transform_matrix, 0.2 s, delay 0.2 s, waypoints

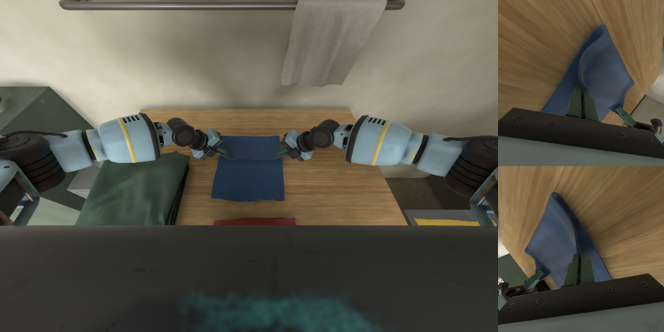R 559 -122 812, 24 52 -82, -35 -74 -57, 3. L 565 101 813, 24 -52 -82, 35 -74 57, 3. Base. Head 0 57. Camera 156 0 1353, 54 0 -84, 0 -100 0
right matrix: 0.907 -0.346 0.241 0.559 -0.421 -0.743 0.521 -0.122 -0.001 -0.574 -0.819 0.812; gripper: 0.003
left matrix: 0.907 0.346 0.241 0.565 0.421 -0.742 -0.521 0.101 -0.001 0.574 -0.819 0.813; gripper: 0.003
base: 0.000 0.000 0.000
head: 0.001 1.001

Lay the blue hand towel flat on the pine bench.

right matrix: 0.906 -0.348 0.241 0.547 -0.423 -0.743 0.519 -0.123 -0.002 -0.572 -0.820 0.812; gripper: 0.030
left matrix: 0.906 0.348 0.241 0.554 0.423 -0.742 -0.520 0.101 -0.002 0.573 -0.820 0.813; gripper: 0.030
head: -0.001 0.998
